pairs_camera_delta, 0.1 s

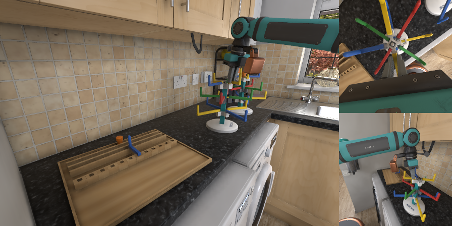R 304 -163 785, -5 87 50, 94 -13 32, 11. Base. Camera 363, -2 -95 -31

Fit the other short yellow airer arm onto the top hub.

position x=+1 y=+6 z=+2 rotation rx=-0.1 ry=+0.0 rz=+0.0 grip=-11 | base forward=+0 left=+0 turn_left=+0.0
